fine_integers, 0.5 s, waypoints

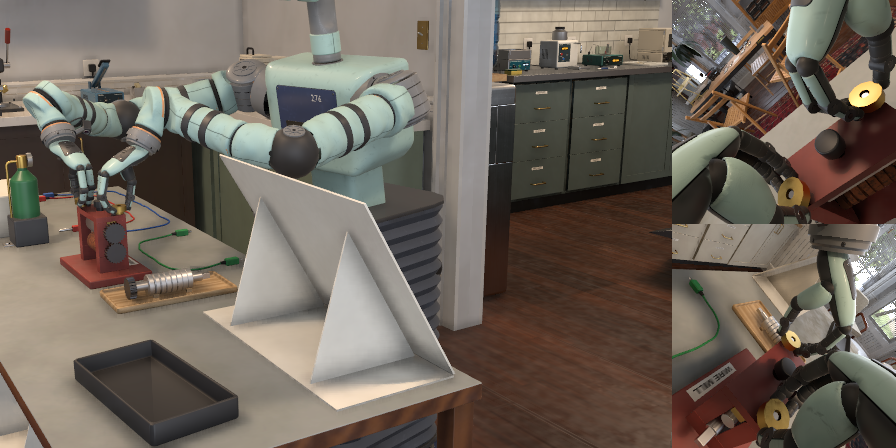R 577 -133 137, 0 0 -100, 9 100 0, 20, tips 13 23 104, 19 56 105, 3 55 104. L 559 -28 137, 0 -1 -100, -100 0 0, 21, tips 11 -22 104, 18 -55 105, 4 -55 105. Base. Camera 1356 1341 496, -68 -68 -25, -71 71 0
57722,-13331,13704,1390,31379,-41,2004,1253,2276,10380,1869,5610,10543,307,5470,10432,55941,-2802,13742,22115,-22155,111,2052,1114,-2173,10419,1848,-5488,10517,353,-5481,10505,0,0,0

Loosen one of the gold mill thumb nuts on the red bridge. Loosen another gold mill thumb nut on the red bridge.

57710,-13202,13777,-8321,30240,-21,530,1453,3876,9881,1669,4310,10143,351,5094,10319,56053,-2825,13798,27769,-14654,-49,614,1688,-4109,9809,1699,-4300,10102,313,-4867,10294,-3,1,-2
